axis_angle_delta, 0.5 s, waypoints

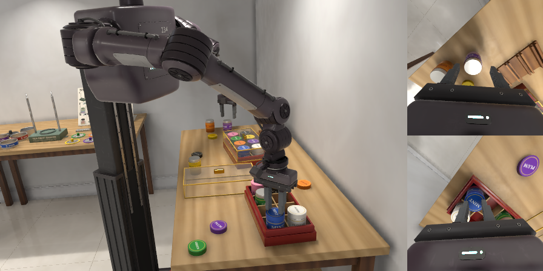R 503 -28 99, 0 0 -100, -98 20 0, 30. L -17 800 97, 0 -1 -100, 98 -20 0, 72. Base. Camera 737 -815 613, -47 82 -33, 88 47 -7

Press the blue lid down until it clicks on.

right position: 0.0 0.0 -1.4
left position: 2.8 -4.1 2.6; rotation: 0.42 0.11 -0.90 0.3; gripper: 3.2
base: 0.0 0.0 0.0
